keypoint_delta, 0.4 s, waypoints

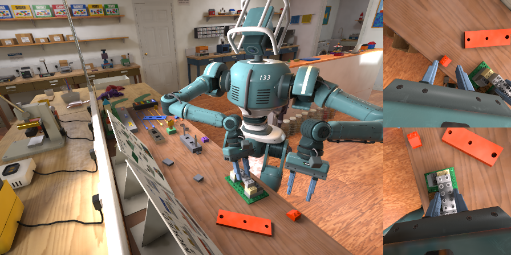R 170 517 595, 16 91 -39, -91 -2 -41, 30. L 312 485 461, -18 95 -27, -83 0 56, 43. Base. Camera 583, -3 45 89, 100 6 0

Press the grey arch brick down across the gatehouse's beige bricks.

R500500500513501509486500496 L501499500499501501498501500 B500500500
